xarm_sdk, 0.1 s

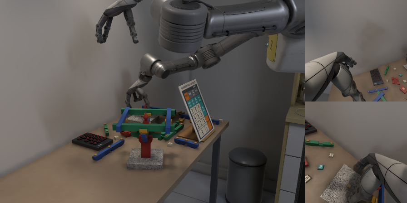R 683 -111 845, -23 5 -97, 95 -21 -23, 85, tips 11 3 134, 25 111 135, 7 97 135, -11 43 72. L 645 209 1201, 0 0 -100, -100 0 0, 104, tips 9 10 133, 25 -112 135, 6 -113 135, -11 -113 131. Base. Camera 266 1170 1288, 25 -92 -29, -97 -26 0
right.set_servo_cartesian([683.0, -111.1, 844.8, -166.5, 0.2, 77.7])
right.set_gripper_position(696)
right.move_thumb(10.8, 2.9, 133.8)
right.move_index(25.2, 111.4, 135.1)
right.move_middle(6.9, 96.7, 135.3)
right.move_ring(-11.2, 43.2, 72.0)
left.set_servo_cartesian([644.6, 209.1, 1201.1, 179.8, 0.0, -90.0])
left.set_gripper_position(850)
left.move_thumb(8.8, 10.0, 133.1)
left.move_index(24.9, -112.4, 134.8)
left.move_middle(6.5, -112.6, 135.3)
left.move_ring(-11.3, -113.2, 131.3)
base.move(0.0, 0.0, 0.0)

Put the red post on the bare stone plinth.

right.set_servo_cartesian([678.5, -99.9, 861.4, -167.2, 0.0, 85.4])
right.set_gripper_position(585)
right.move_thumb(12.8, 13.4, 133.8)
right.move_index(25.2, 111.3, 135.4)
right.move_middle(6.9, 85.6, 135.3)
right.move_ring(-11.0, 43.2, 71.9)
left.set_servo_cartesian([644.1, 209.0, 1201.4, 179.9, 0.0, -90.0])
base.move(0.2, 0.0, 0.0)
